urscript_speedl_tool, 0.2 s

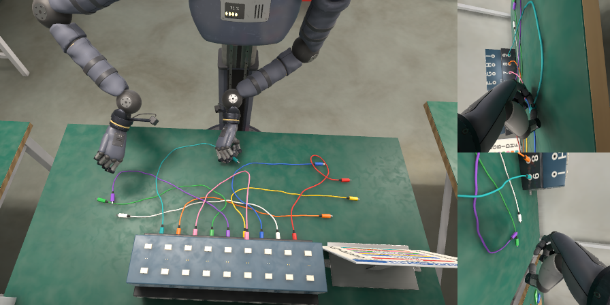R -387 850 431, -68 72 -15, 22 1 -98, 10, tips 17 29 106, 18 65 108, 7 43 74, -10 40 66, -21 39 60. L 37 959 502, 48 72 -50, 71 1 70, 3, tips 16 -34 106, 18 -60 107, 7 -43 74, -10 -40 66, -21 -39 59. Base. Camera 1760, 2 87 49, 100 -2 0

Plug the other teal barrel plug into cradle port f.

speedl(in_tool([0.000, 0.000, 0.000, 0.00, 0.00, 0.00]), a=5) # right
rq_move(229) # right
set_thumb([0.000, 0.000, 0.000]) # right
set_index([0.000, 0.000, 0.000]) # right
set_middle([0.000, 0.000, 0.000]) # right
set_ring([0.000, 0.000, 0.000]) # right
set_little([0.000, 0.000, 0.000]) # right
speedl(in_tool([0.000, 0.000, 0.000, 0.00, 0.00, 0.00]), a=5) # left
rq_move(248) # left
set_thumb([0.001, -0.006, -0.010]) # left
set_index([0.000, 0.005, -0.008]) # left
set_middle([0.000, 0.000, 0.000]) # left
set_ring([0.000, 0.000, 0.000]) # left
set_little([0.000, 0.000, 0.000]) # left
set_base([0.000, 0.000, 0.00])
